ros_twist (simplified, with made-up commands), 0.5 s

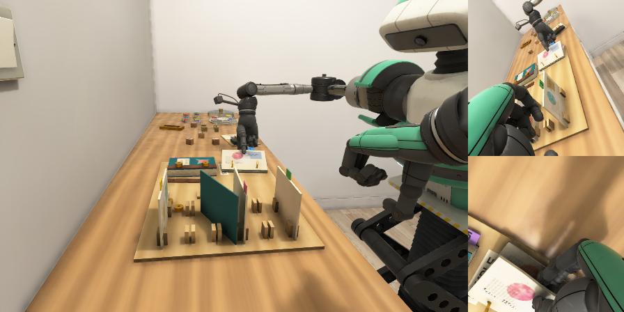R 484 -308 45, 5 85 -53, -6 -52 -85, 2, tips 16 36 124, 24 53 126, 7 54 125, -10 43 55, -22 42 51. L 393 239 159, 5 -25 -97, -20 94 -26, 23, tips 17 -20 106, 17 -73 107, 6 -43 74, -10 -40 66, -21 -39 59. Base. Camera 626 559 330, -12 -94 -32, -99 11 3

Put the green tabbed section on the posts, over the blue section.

right_twist: {linear: {x: -0.003, y: -0.022, z: 0.002}, angular: {x: -0.19, y: 0.00, z: 0.00}}
right_gripper: {position: 0.021}
right_thumb: {thumb_x: 0.000, thumb_y: -0.017, thumb_z: 0.001}
right_index: {index_x: 0.000, index_y: 0.024, index_z: 0.000}
right_middle: {middle_x: 0.000, middle_y: 0.021, middle_z: 0.000}
right_ring: {ring_x: 0.000, ring_y: -0.003, ring_z: 0.011}
right_little: {little_x: 0.001, little_y: -0.005, little_z: 0.011}
left_twist: {linear: {x: 0.000, y: 0.000, z: 0.000}, angular: {x: 0.00, y: 0.00, z: 0.00}}
left_gripper: {position: 0.024}
left_thumb: {thumb_x: 0.000, thumb_y: 0.000, thumb_z: 0.000}
left_index: {index_x: 0.000, index_y: 0.000, index_z: 0.000}
left_middle: {middle_x: 0.000, middle_y: 0.000, middle_z: 0.000}
left_ring: {ring_x: 0.000, ring_y: 0.000, ring_z: 0.000}
left_little: {little_x: 0.000, little_y: 0.000, little_z: 0.000}
cmd_vel: {linear: {x: 0.000, y: 0.000}, angular: {z: 0.000}}
